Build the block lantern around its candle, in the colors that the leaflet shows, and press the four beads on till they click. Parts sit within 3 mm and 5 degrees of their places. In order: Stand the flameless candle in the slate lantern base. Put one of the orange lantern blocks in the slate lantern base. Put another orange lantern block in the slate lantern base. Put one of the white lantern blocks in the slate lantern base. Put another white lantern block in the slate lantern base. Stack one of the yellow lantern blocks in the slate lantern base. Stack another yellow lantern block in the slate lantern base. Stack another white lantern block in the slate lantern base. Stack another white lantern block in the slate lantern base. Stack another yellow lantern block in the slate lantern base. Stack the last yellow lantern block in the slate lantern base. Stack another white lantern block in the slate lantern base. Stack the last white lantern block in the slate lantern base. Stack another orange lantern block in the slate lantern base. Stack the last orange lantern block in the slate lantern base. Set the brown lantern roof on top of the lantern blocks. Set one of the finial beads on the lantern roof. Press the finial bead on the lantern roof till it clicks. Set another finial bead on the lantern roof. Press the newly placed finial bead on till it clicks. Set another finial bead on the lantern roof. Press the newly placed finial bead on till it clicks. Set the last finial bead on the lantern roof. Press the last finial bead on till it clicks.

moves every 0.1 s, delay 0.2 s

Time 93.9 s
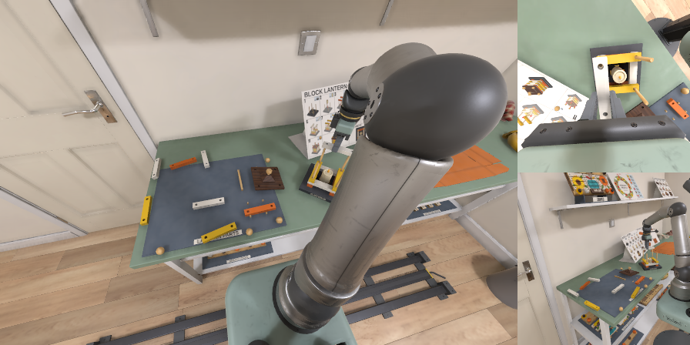C549 R568605372500600500452500412021e538522290

R500504500
R500507500
R500508500
R500506500
R500504500
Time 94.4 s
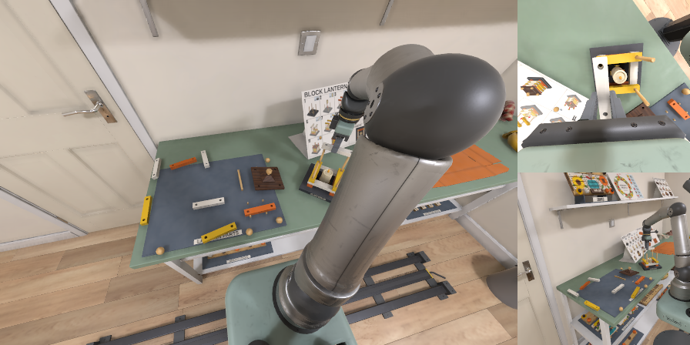C549 R568607372500600500452500412021e539522291

hold
hold
hold
R500505500e505501501
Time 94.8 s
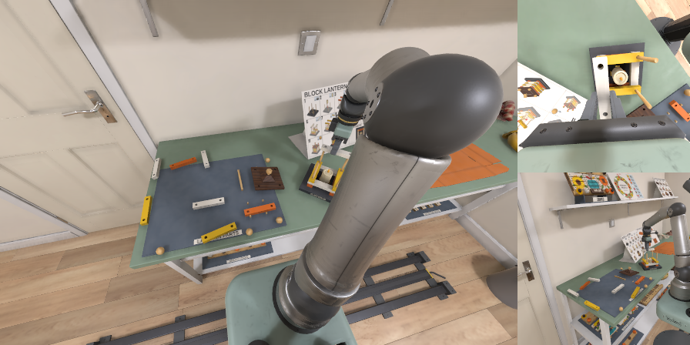C549 R568609372500600500452500412021e539522291

R500513500
R500524500
R500531500
R500531500
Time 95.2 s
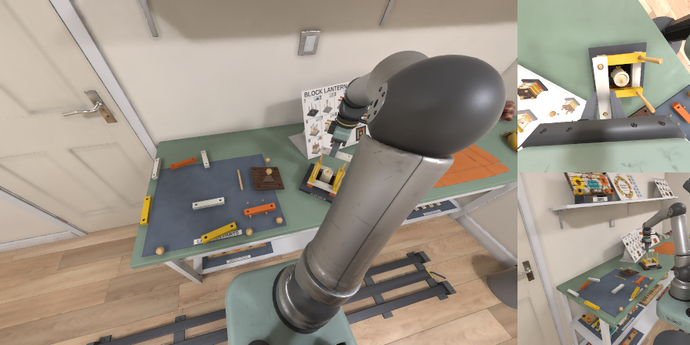C549 R568615373500600500452500412021e541523293

R500527500
R500519500
R500511500
R500505500
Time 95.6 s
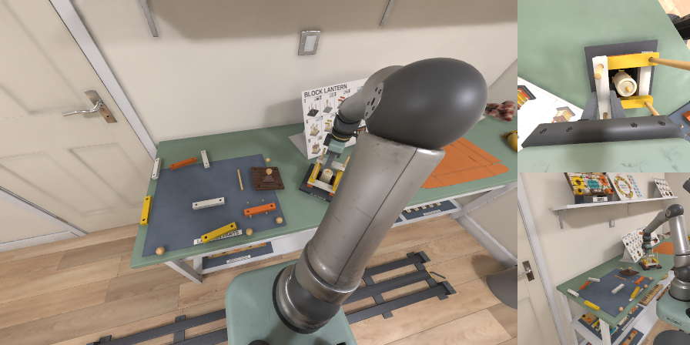C549 R568627373500600500452500412021e543525297

hold
hold
R500500500500500500510
R500500500500500500505
hold
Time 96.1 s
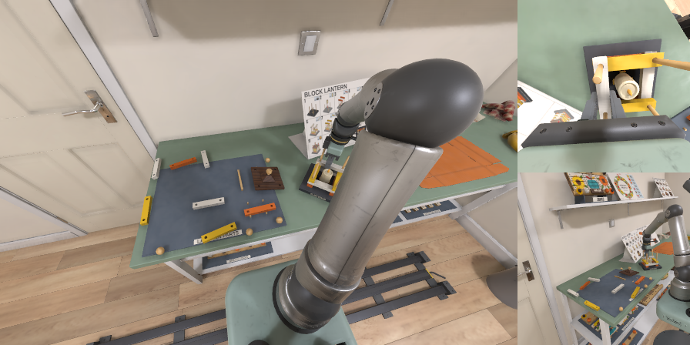C549 R568628373500600500452500412021e543525298

hold
R500498500
R500491500
R500482500
